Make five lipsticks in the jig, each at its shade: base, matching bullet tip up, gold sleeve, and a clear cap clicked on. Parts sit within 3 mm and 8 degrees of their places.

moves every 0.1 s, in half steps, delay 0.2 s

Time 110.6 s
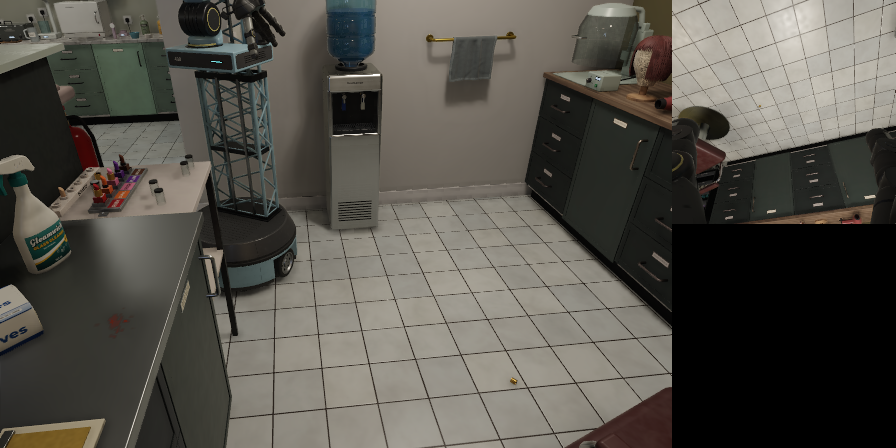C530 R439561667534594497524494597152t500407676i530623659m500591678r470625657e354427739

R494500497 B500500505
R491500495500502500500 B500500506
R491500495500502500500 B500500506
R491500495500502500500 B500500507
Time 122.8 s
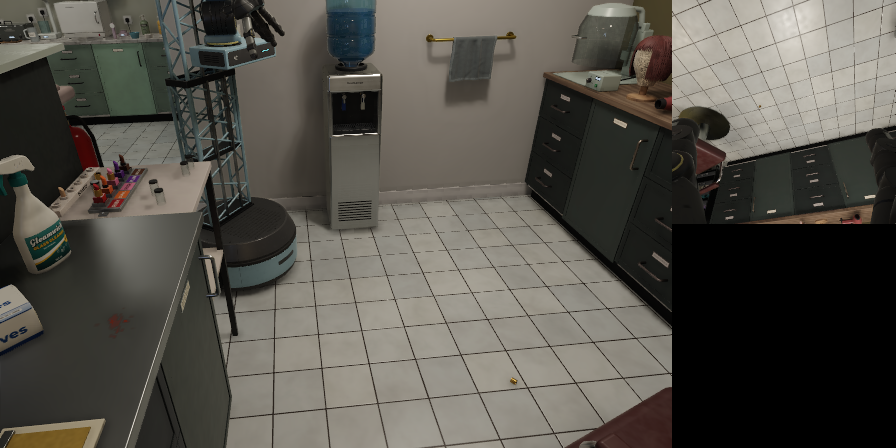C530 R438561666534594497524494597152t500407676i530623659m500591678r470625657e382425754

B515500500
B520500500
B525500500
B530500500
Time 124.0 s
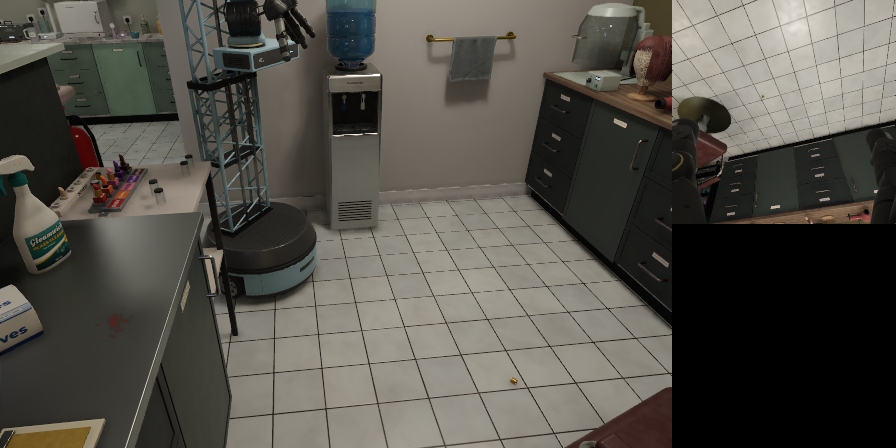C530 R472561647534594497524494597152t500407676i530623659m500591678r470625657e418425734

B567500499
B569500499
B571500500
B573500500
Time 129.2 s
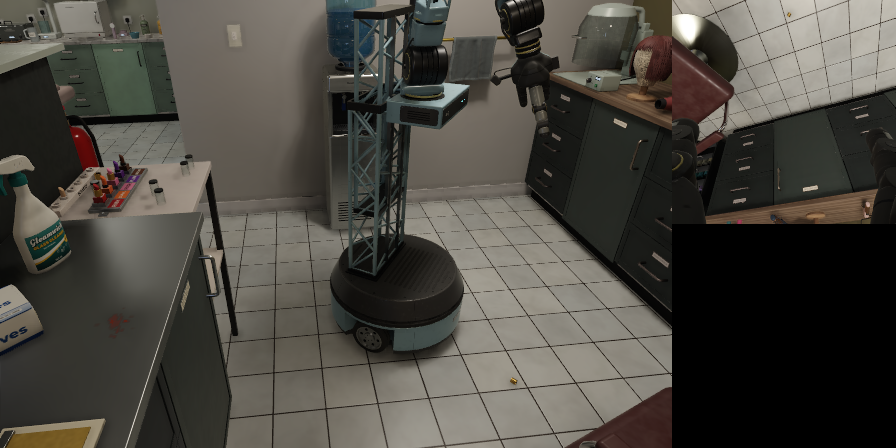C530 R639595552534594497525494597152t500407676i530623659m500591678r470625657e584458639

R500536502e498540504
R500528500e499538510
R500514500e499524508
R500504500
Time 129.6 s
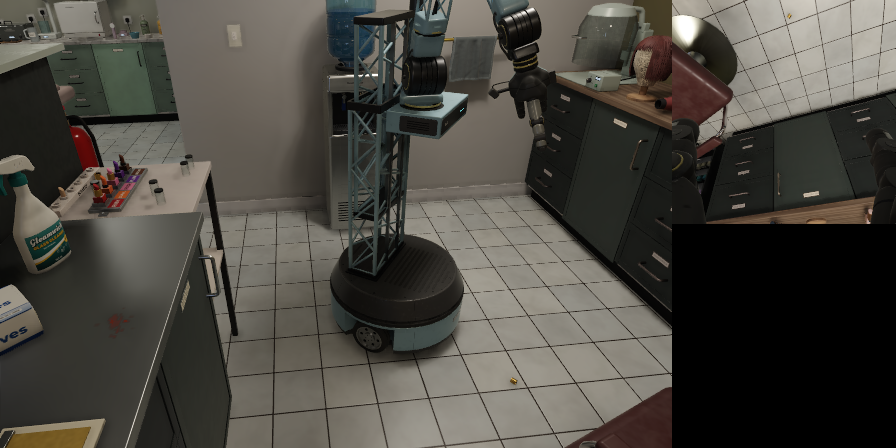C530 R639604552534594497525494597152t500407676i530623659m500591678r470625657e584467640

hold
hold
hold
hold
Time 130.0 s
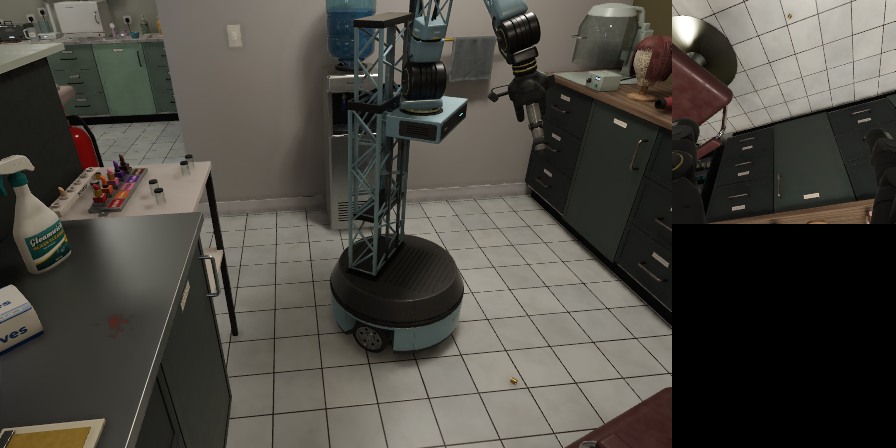C530 R639606552534594497525494597152t500407676i530623659m500591678r470625657e584470641

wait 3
Re490500495
hold
hold
Re490502497
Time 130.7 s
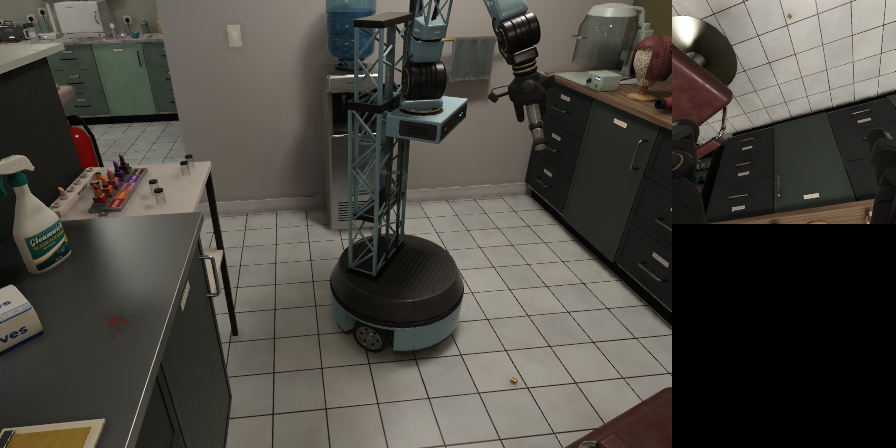C530 R640606552534594497525494597152t500407676i530623659m500591678r470625657e583470640

hold
hold
Re490500495
hold
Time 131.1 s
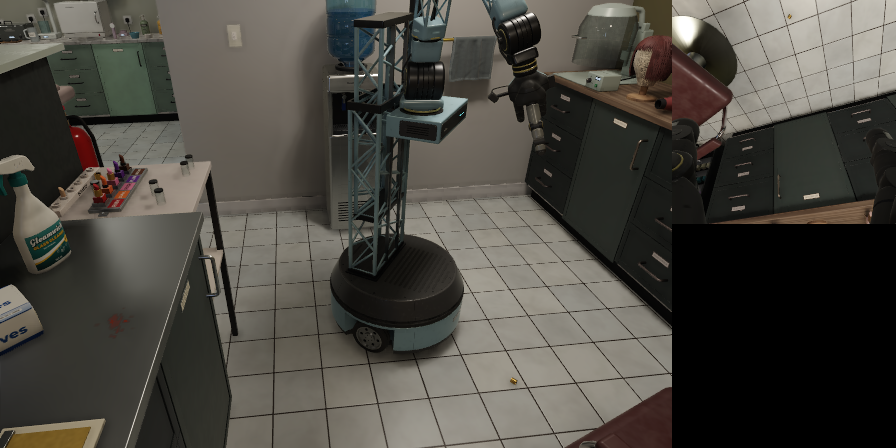C530 R639606552534594497525494597152t500407676i530623659m500591678r470625657e581470640

Re488500495
hold
Re490502495
hold
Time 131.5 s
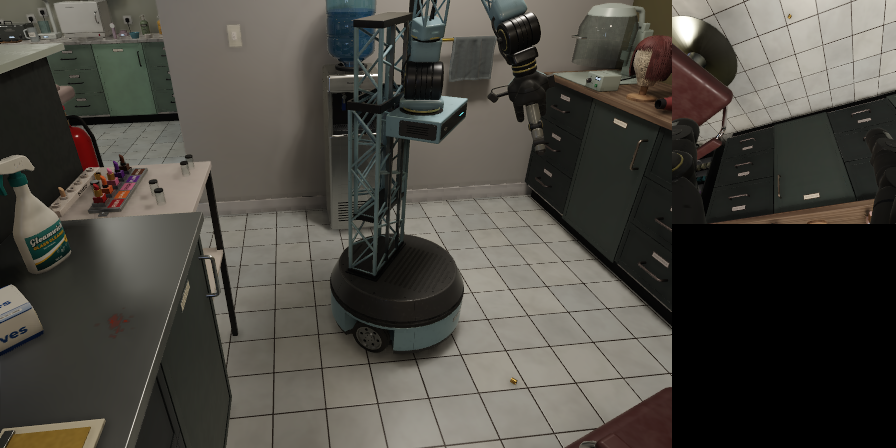C530 R639606552534594497525494597152t500407676i530623659m500591678r470625657e580470639

Re487502493
hold
R500510500t500503500i500502498m500497500
R506526503t500507500m500493500e488506477
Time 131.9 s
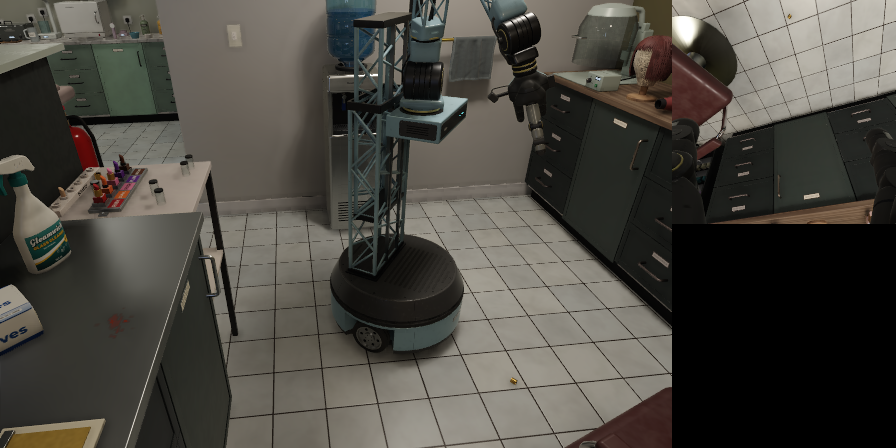C530 R640606552534594497525494597152t500407676i530623659m500591678r470625657e578470638

R511550507500502500500t500510500m500490500
R513576507500504500500t500511499m500490499
R519594510500508502500t500510499m500490499
R521606512500512502500t500508500m500490500
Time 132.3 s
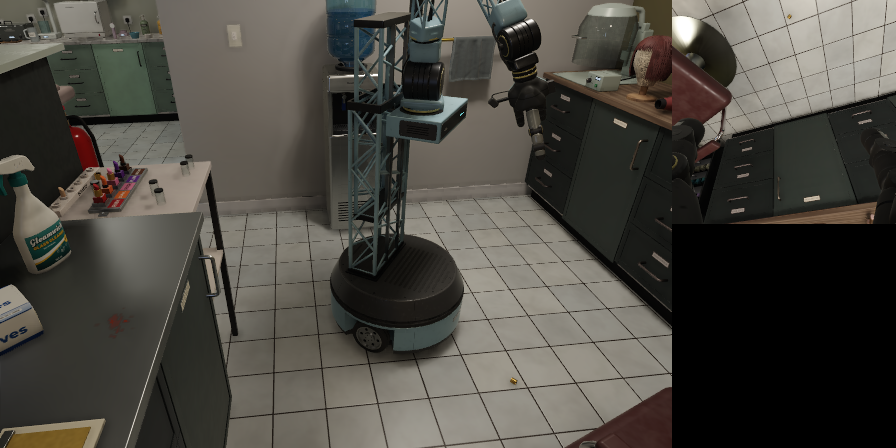C530 R640611553534594497526494596147t500413676i530622659m500584679r470625657e575472633

R521606512500516502500t500507500m500489500
R519606512500520504500t500506500m500489500
R521602512500522504500t500507500m500488500e539538422
R521596512500524504500t500507500m500489500e544540426
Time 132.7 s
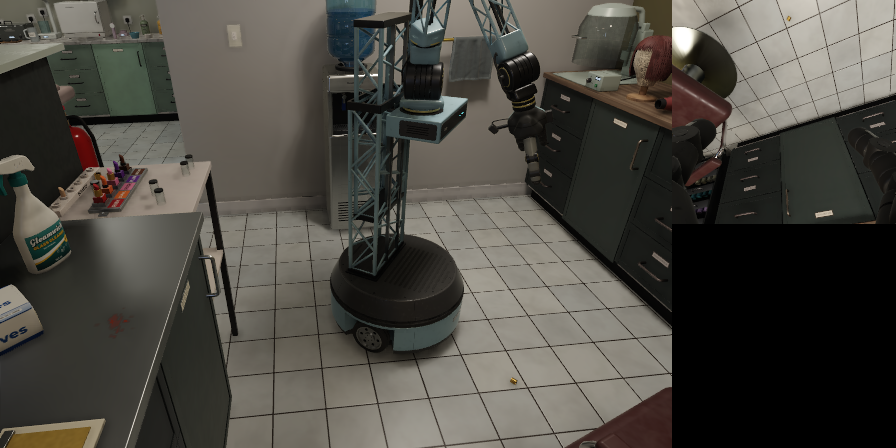C530 R645633555533594495534493594124t500424676i530622660m500571678r470624657e576478616

R517590511500524504500t500508500m500489500e556540435
R517584511500524504500t500508500m500488500e572536447
R517578511500524504500t500509500m500488500e581536459
R517574509500524504500t500509500m500488500
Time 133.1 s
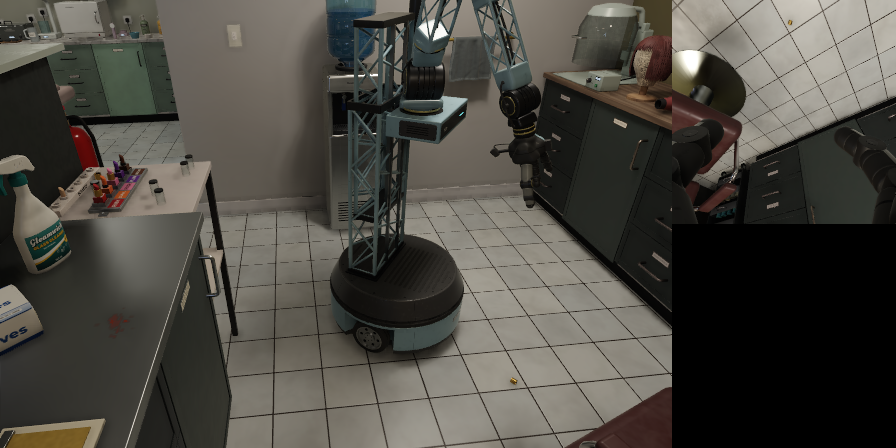C530 R649656557528595490551493586100t500432676i530622660m500556678r470624657e589488597

R517574509502526504500t500509500m500488500
R517576509502528504500t500509500m500488500
R515580509502530504500t500509500m500488500
R517586511502532504500t500509500m500488500
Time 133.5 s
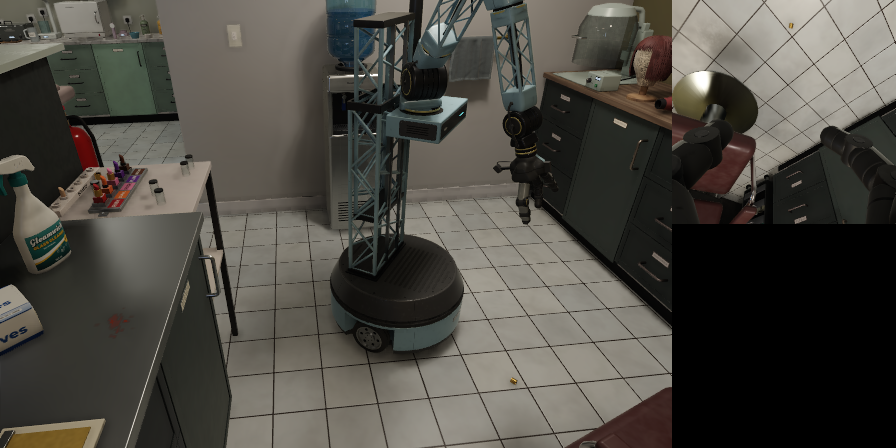C530 R652670559525596488564493576080t500440676i530622660m500544678r470624657e602495591

R519592510503536506500t500510500m500490500
R519592510505536506500t500511500m500495500e594576474
R521590510504536504500t500512500m500496500e578578471
R519588508504536502500t500512500m500498500e570580474
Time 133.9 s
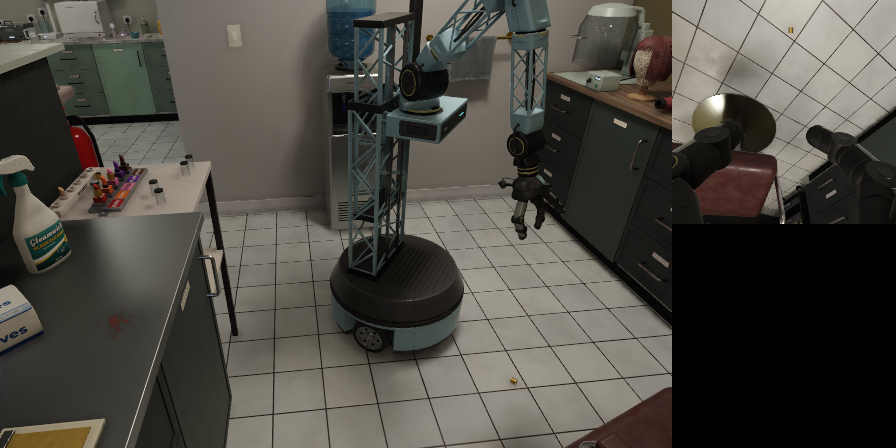C530 R656689561519597485581494559057t500450676i530622660m500530678r470624657e623508584

R519588510504536504500t500512500e568580478
R519586508504536504500t500505500m500499500e560580479
R517586509504536502500t500507498i500501499m500489497r500498502e554582479
R517586509504536500500t500502499i500503497m500500499r500500499
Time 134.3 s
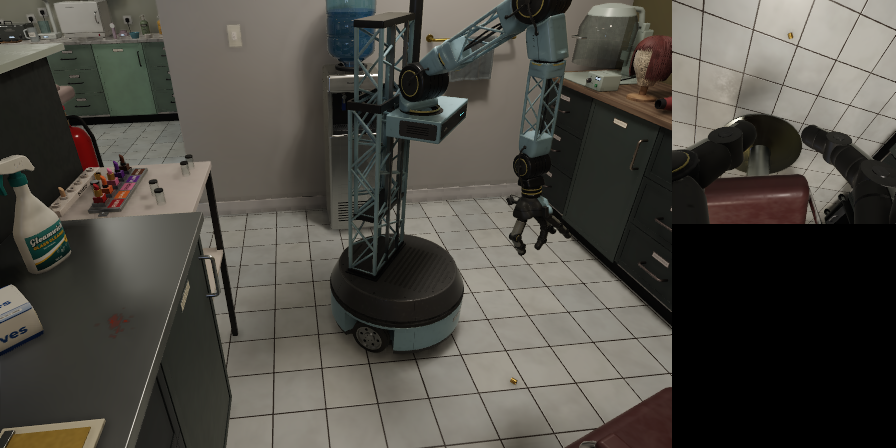C530 R660710563511598485595494531039t500464676i530622660m500527678r470624657e641529577

R519588510506536499500t500505499m500502500r500500499
R519588510506536499500t500506499i500502498m500496499r500499501
R519588508506536499500t500513497i500499501m500483495r500496504
R517590509506536499500t500499501i500504497m500502501r500501500
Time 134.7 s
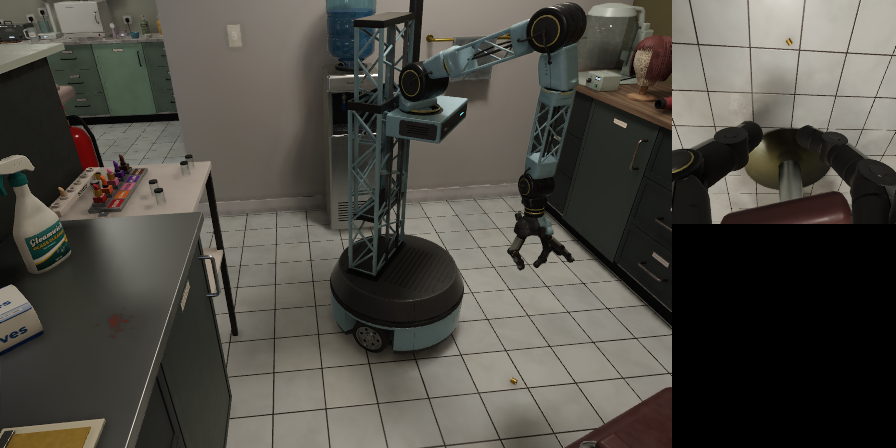C530 R663726565507599486600494508032t500468675i530621660m500524677r470623658e649542574

R517592509506536499500t500499501m500506502
R519594510504534498500m500512504e515594483
R521598510504534498500m500506501e508600481
R519602508506536497500
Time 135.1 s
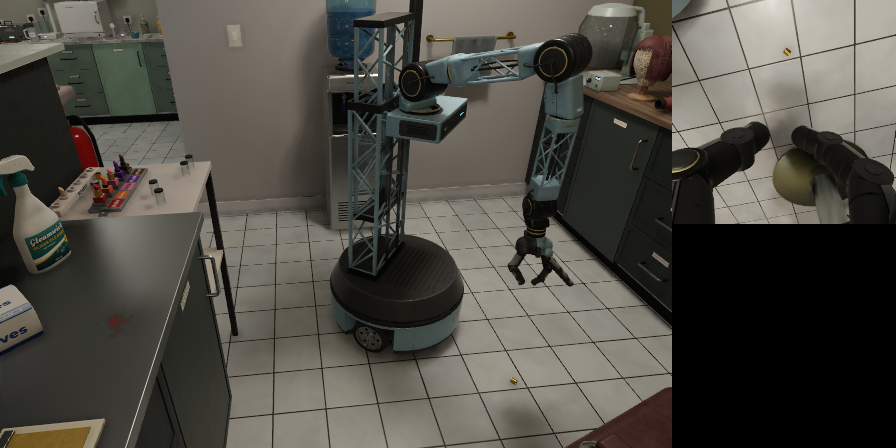C530 R667746566503599490598495481024t500473675i530622660m500521677r470624658e656561572

R521606510506536497500
R519608510504534496500
R521608510504530496500
R521608510504528496500
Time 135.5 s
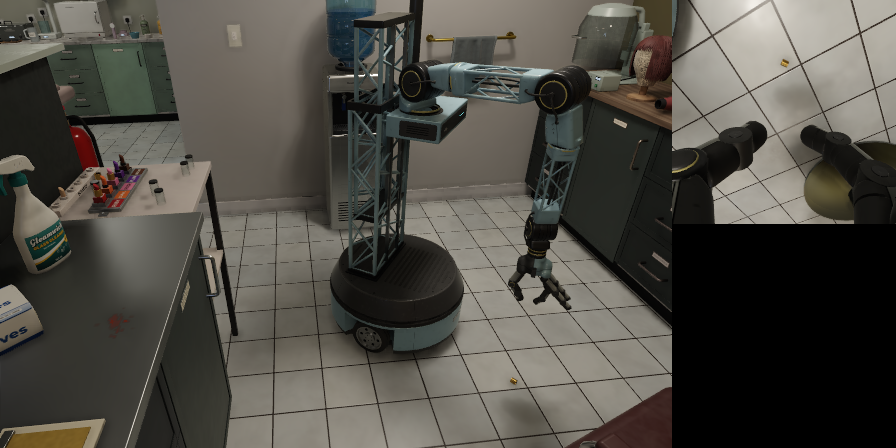C530 R671768569502600493589496455031t500472676i530623659m500526678r470625657e660583570

R521608512502526496500e495608507
R519608510502522496500e493612511
R519606510502518496500e500608524
R521606510500514498500e508608539
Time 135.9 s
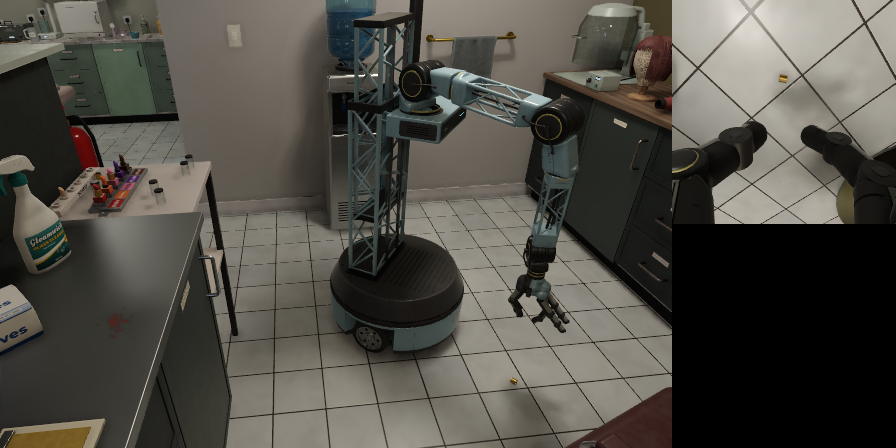C530 R676791571502600495577495437031t500472676i530623659m500526678r470625657e662606572

R521598510500510498500e512600549
R517584509500506498500e513586551
R513564507
R510542503
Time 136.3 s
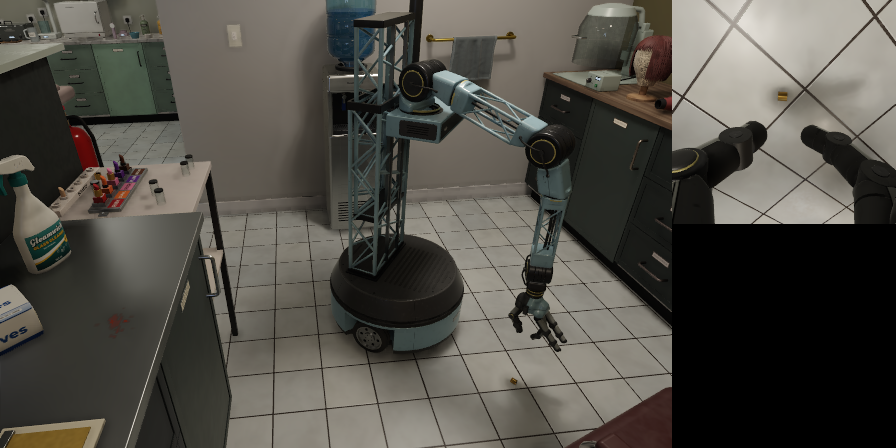C530 R680813573503600497570496428031t500472676i530623659m500526678r470625657e666629583

R506526501
R504512500
hold
hold
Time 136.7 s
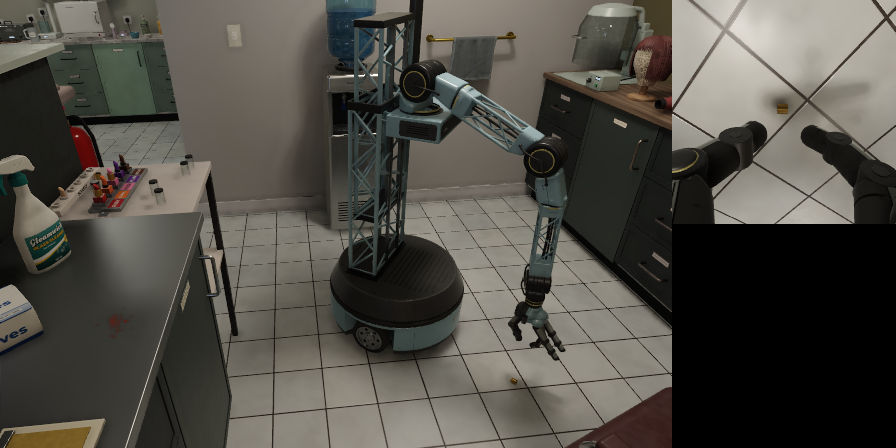C530 R682824575503600497569495428031t500472676i530623659m500526678r470625657e669640593

hold
hold
hold
R500506500e493506491
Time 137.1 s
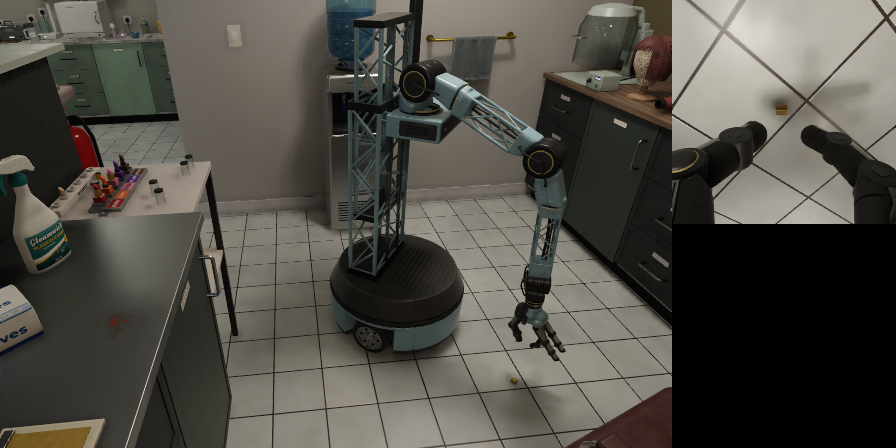C530 R682824574503600496569495428031t500472676i530623659m500526678r470625657e669640592

R500518500e493518491
R500534500e496534496
R500546500e501548506
R500554500e501556510
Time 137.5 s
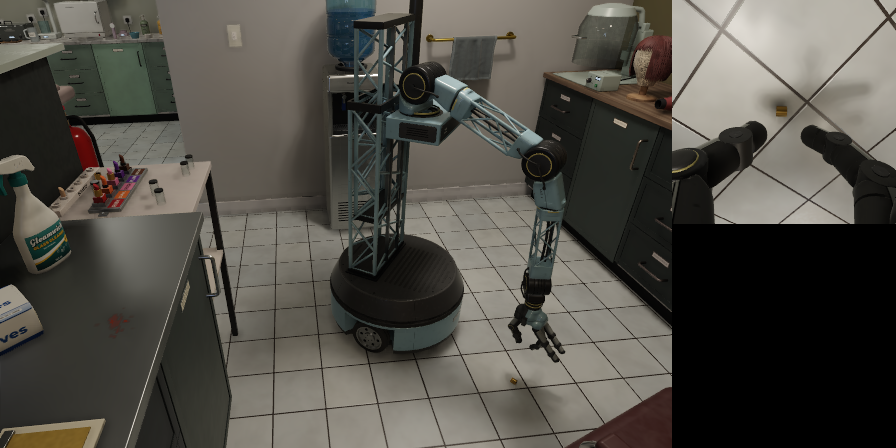C530 R682827574503600496569495428031t500472676i530623659m500526678r470625657e668642591

R502548500e500548504
R502544500e500544500
R500540500e500540498
R500540500e500540498
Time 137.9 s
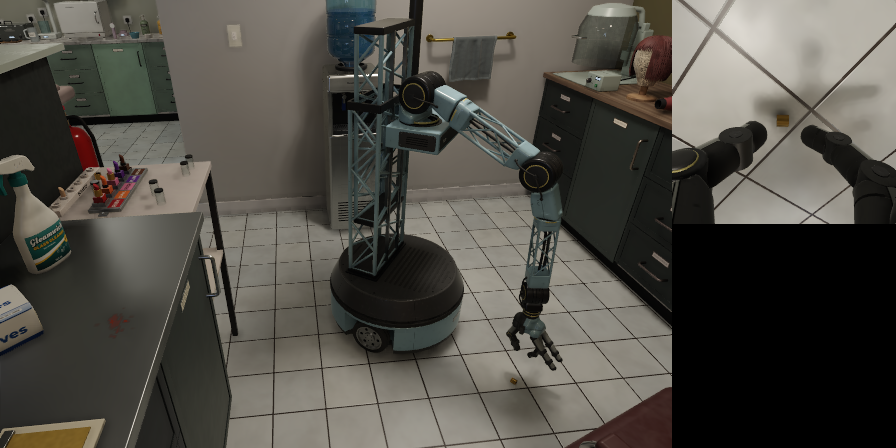C530 R682837574503600496569495428031t500472676i530623659m500526678r470625657e668653593

R500540498e500540498
R500544500e500544498
R500544500e498544498
R500540500e498540496
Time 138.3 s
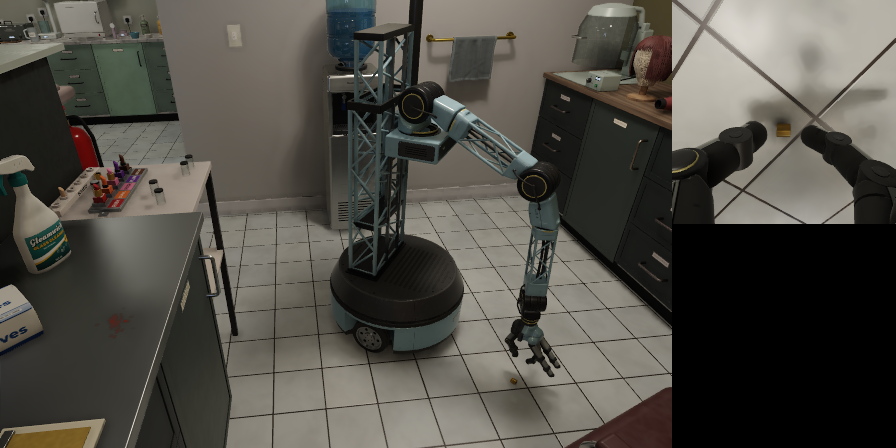C530 R682846574503600496569495428031t500472676i530623659m500526678r470625657e668662593

R500530500e499528490
R500516500e499514488
Re499502494
hold
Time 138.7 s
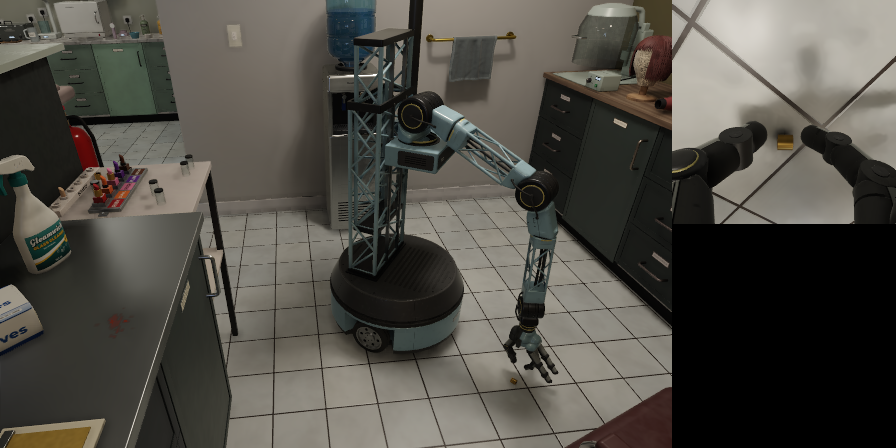C530 R682854574503600496569495428031t500472676i530623659m500526678r470625657e668670592

hold
hold
R500500500
hold
R500498500e497498490
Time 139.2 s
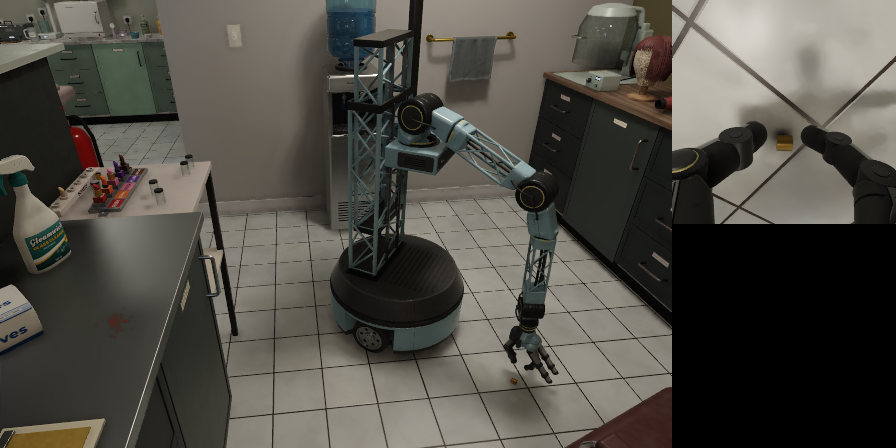C530 R682854574503600496569495428031t500472676i530623659m500526678r470625657e668670591

Re496496482
Re496498476
Re496496474
R500498500500502500500e494498474
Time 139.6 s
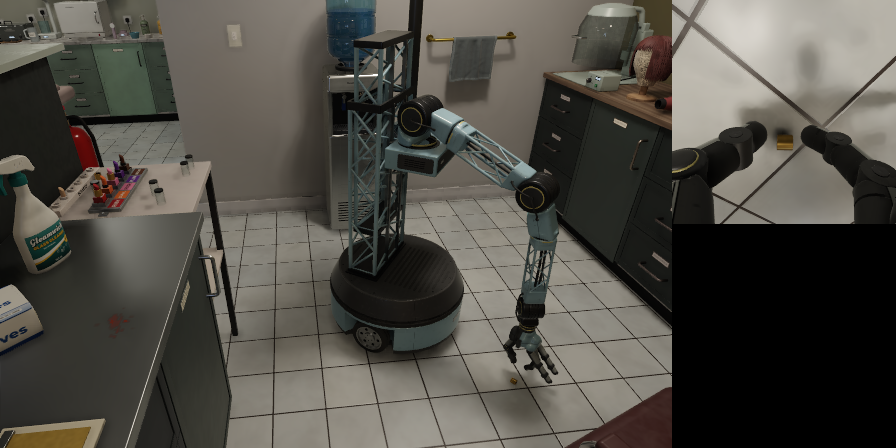C530 R682854574503600496569495428031t500472676i530623659m500526678r470625657e668670589

Re494498476
Re498500480
Re498500480
R500500500e498500482
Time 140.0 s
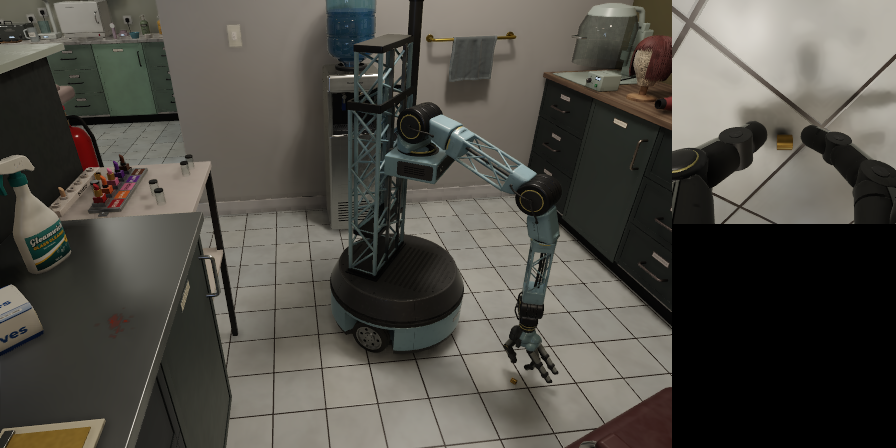C530 R682854574504600496568494427031t500472676i530623659m500526678r470625657e666669584

Re499500486
R498502502e501502492
Re502502496
hold
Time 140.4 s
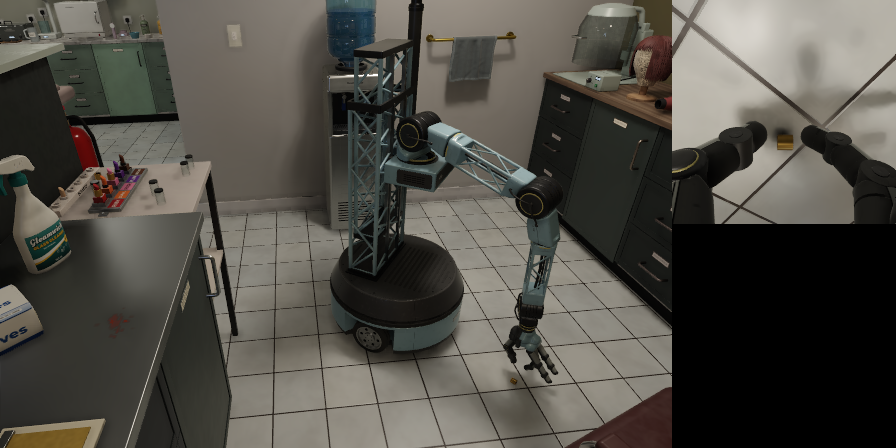C530 R682854574504600496568494427031t500472676i530623659m500526678r470625657e665669579

hold
hold
hold
hold
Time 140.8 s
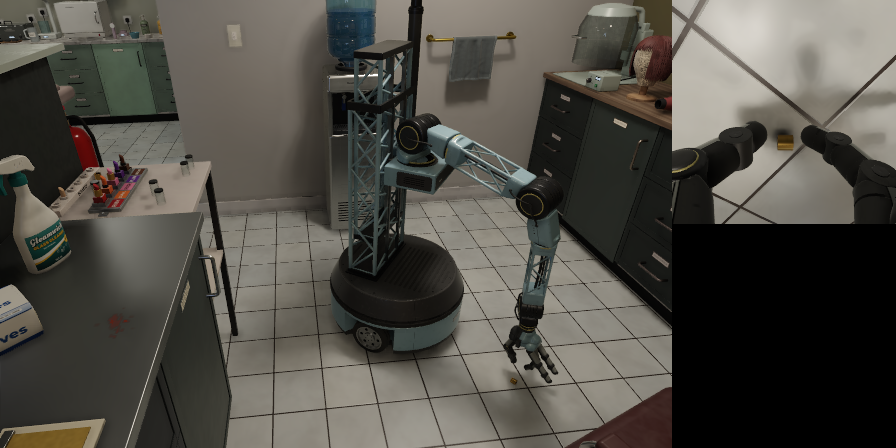C530 R682854574504600496568495427031t500472676i530623659m500526678r470625657e665669578

R493504491495500507500
R484508479491500513500
R486512479489500513500
R486514481489500513500
R488516481489502511500
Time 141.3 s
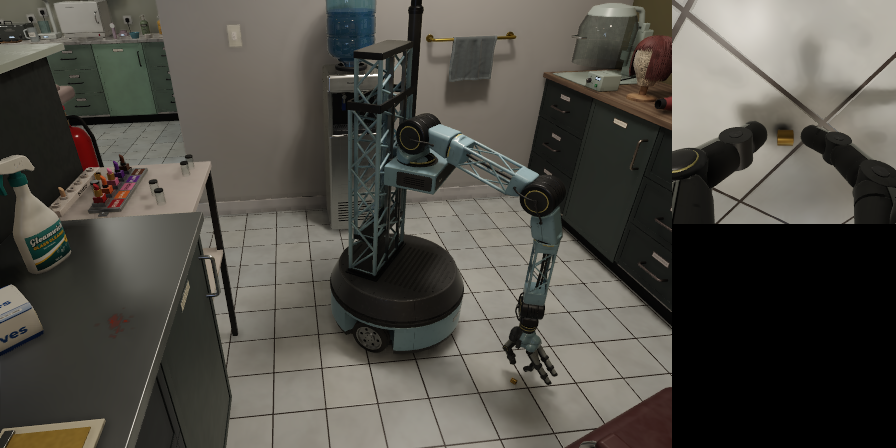C530 R680855572498600492569496428031t500472676i530623659m500526678r470625657e675671591

R492516481489500511500e555550622
R488520481489500513500e541562619
R490524483489500513500e526572616
R493520485491500509500e514560589
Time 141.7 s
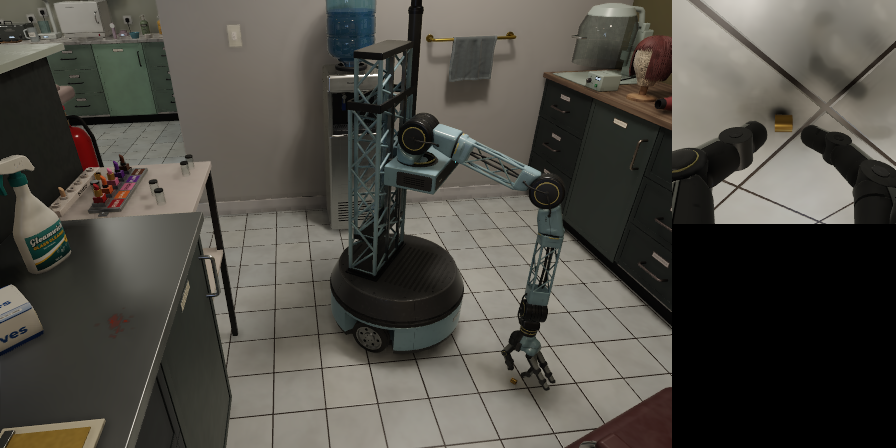C530 R677859568490599486569496427031t500472676i530623659m500526678r470625657e687681615

hold
hold
hold
hold
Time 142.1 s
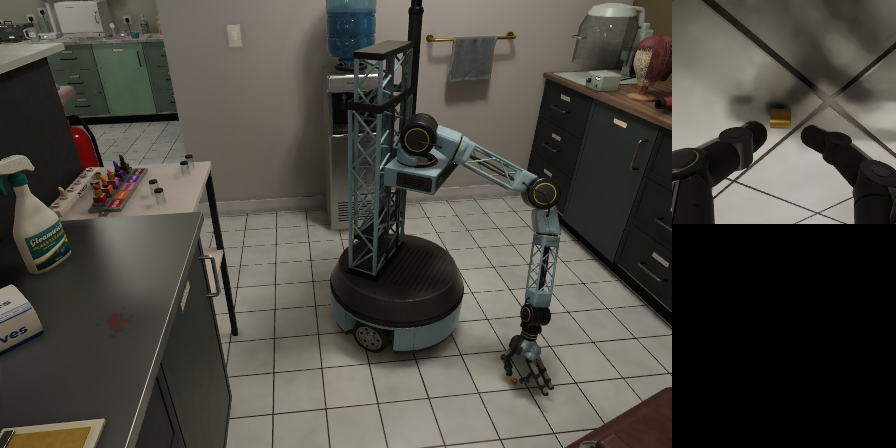C530 R675862565485597482568497427031t500472676i530623659m500526678r470625657e688689626

hold
Re497498492
Re497494484
Re496492480
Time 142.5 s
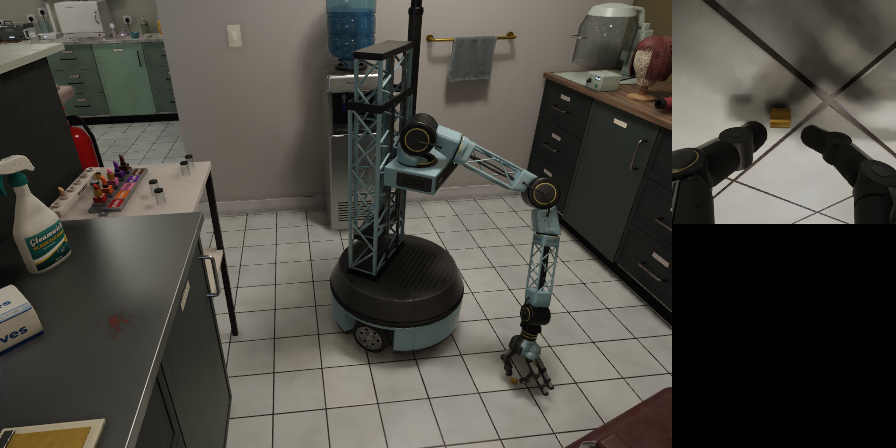C530 R675862565485597481569497427031t500472676i530623659m500526678r470625657e689689626

R498504500
R496508500
R494514503
R498518502
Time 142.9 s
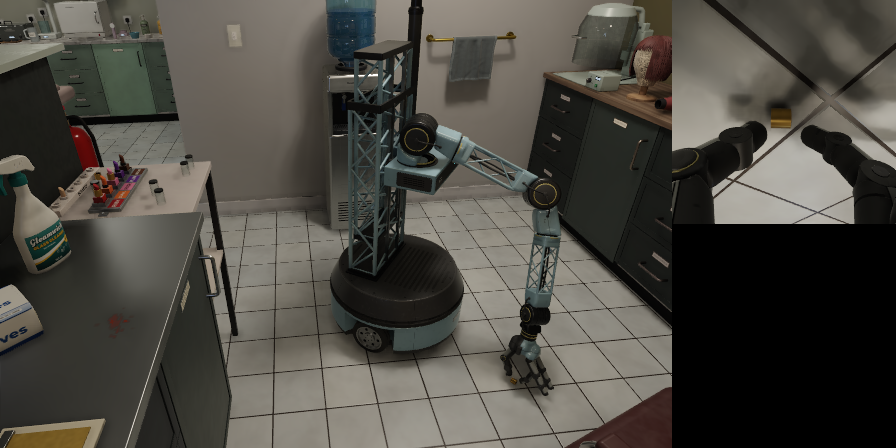C530 R675862565485597481569497427031t500472676i530623659m500526678r470625657e688688623

R500520500
R500522500
R500520500
R500514500
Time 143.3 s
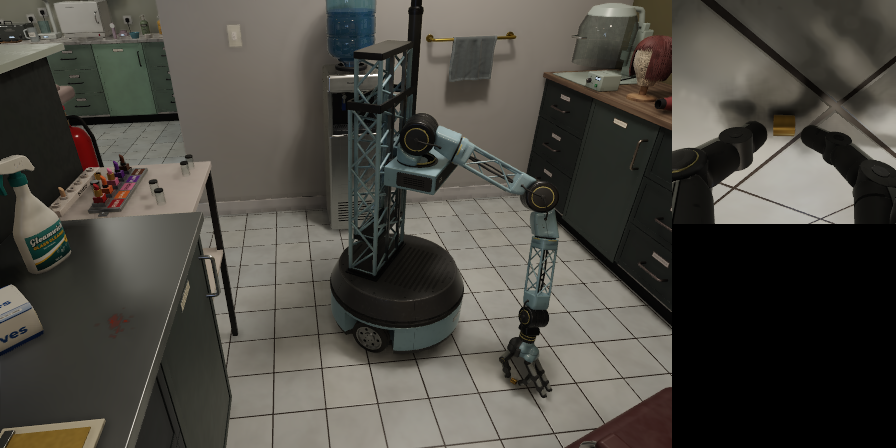C530 R675866565485597481569497427031t500472676i530623659m500526678r470625657e686693624

Rt500500501m500499500
R500510500t500503501m500496500
Rt500507501m500492500
Rt500510501m500489500
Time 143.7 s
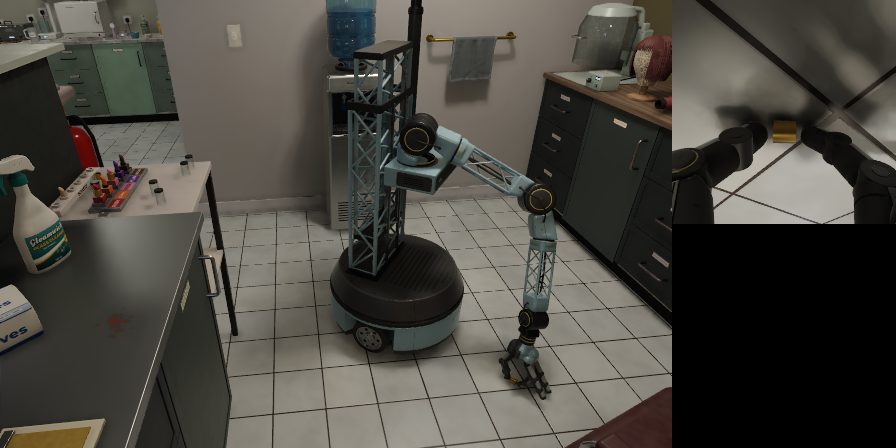C530 R675867566484597482569498427031t500472675i530623659m500526678r470625657e686694625

Rt500511500m500490500
Rt500503499i500501499m500497499r500499501
Rt500508498i500498501m500493497r500496503
Rt500511497i500494505m500490496r500492507
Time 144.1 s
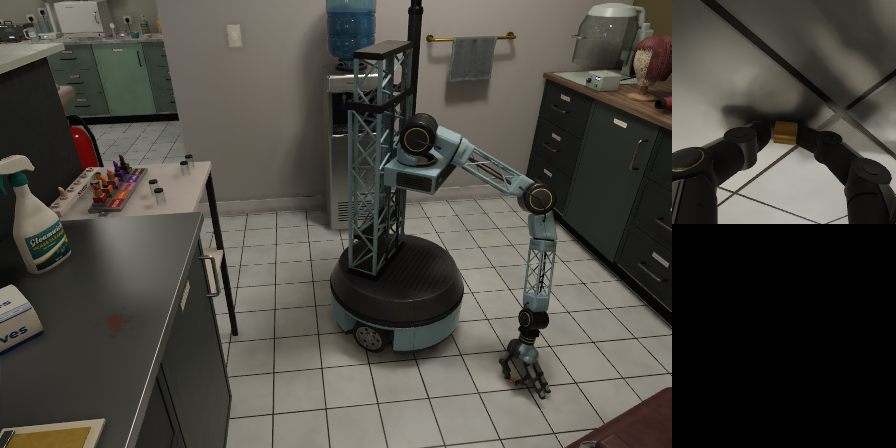C530 R674867566484597483569499427017t500476676i530623659m500517678r470625657e686694625

Ri500491507r500492507
Ri500493505r500492506
R505510493i500495504r500492506
Ri500498501r500492506
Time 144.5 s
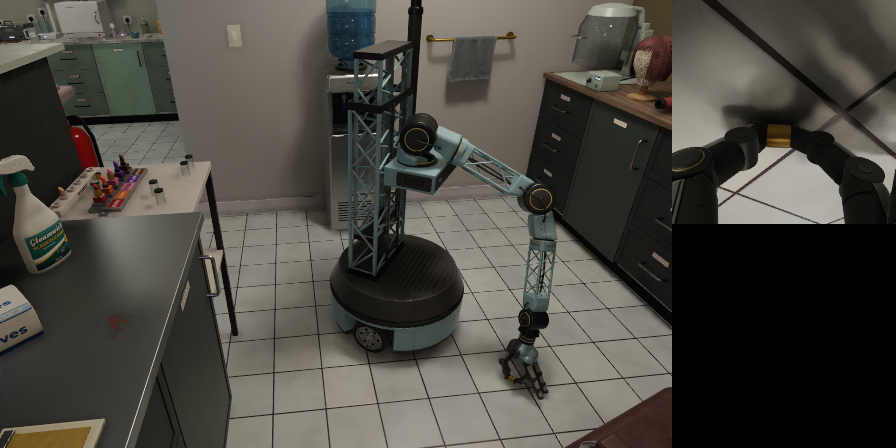C530 R674867566483597483569499427009t500477676i530615665m500509675r470619662e686694626

Rr500492505
hold
Ri500496502r500497502
Ri500494504r500496502
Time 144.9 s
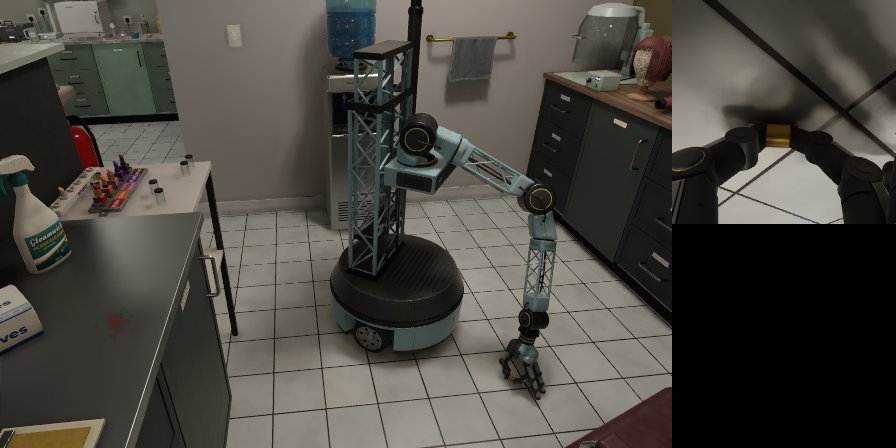C530 R674867566483597483569499427009t500476676i530608670m500508675r470610669e686694626

R505506493i500493504r500495503
R505500493r500497502
R502494496i500498501m500495498r500497501
R500486498t500506498i500498501m500495498
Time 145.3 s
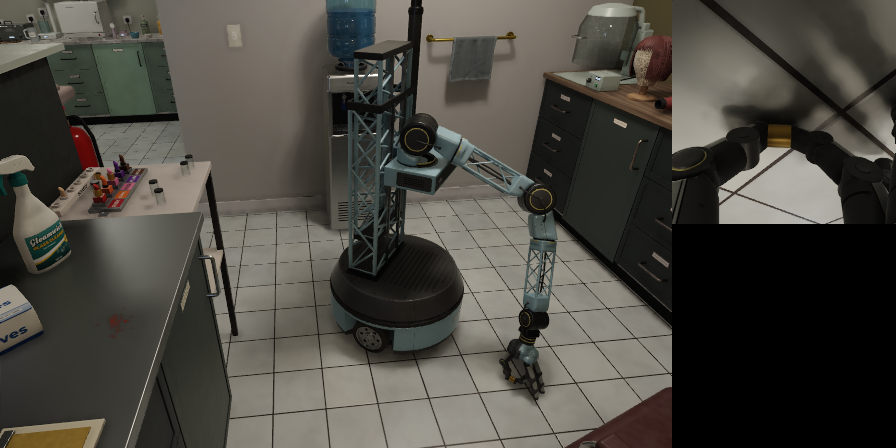C530 R675867566484597482569498427007t500480675i530601674m500510676r470602673e686694625

R500476500t500502500m500498500r500500499
R500470502i500501499m500499500r500500499
R500464500i500503498r500503498
R500460500i500505497m500497499r500504498
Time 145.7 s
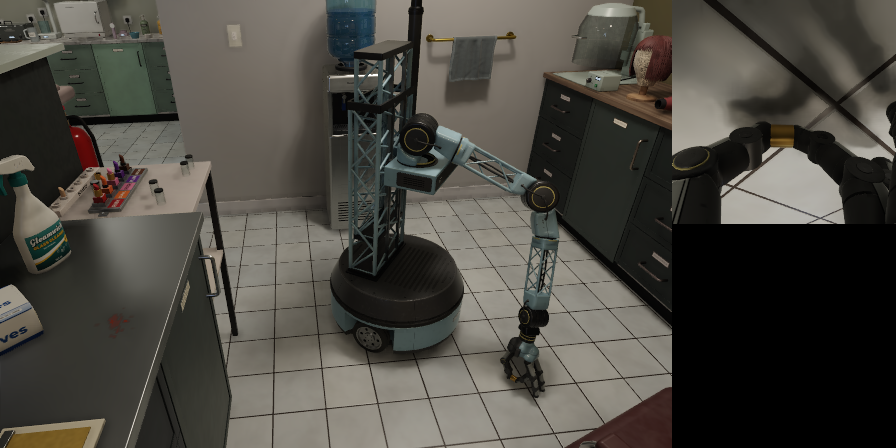C530 R675863565485597481569496427008t500480676i530600674m500511677r470601673e687688622

R500472500i500505497r500505498
hold
Rr500502499
R500500500
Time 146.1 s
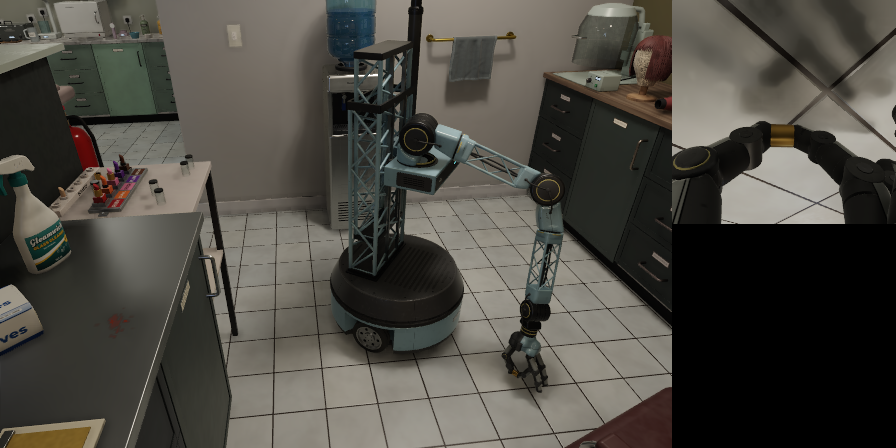C530 R675857565485597481569496427008t500481676i530605672m500512677r470605671e689682619

R500498500t500502499i500501499r500501499
R496484496
R491466493
R487440489
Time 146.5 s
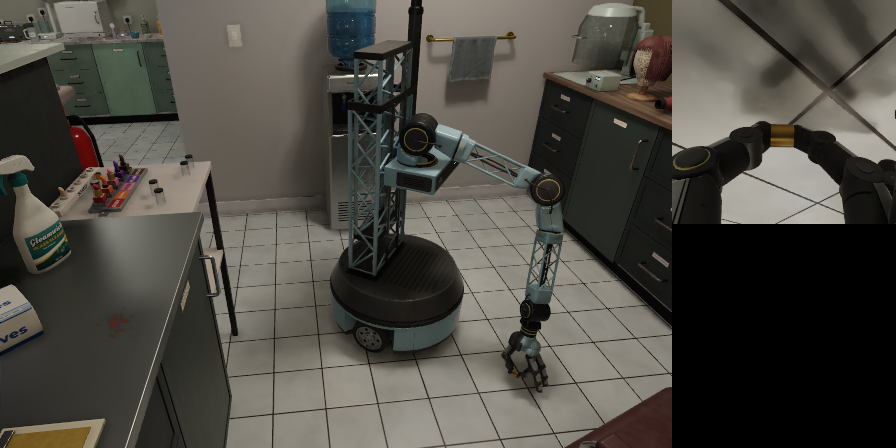C530 R675857566485597481569497427008t500481676i530606671m500512677r470606670e689682620

R483418485
R480404482
R476398480502502500500i500499501m500494497r500499501
R476396480t500503499i500496502m500493497r500496502
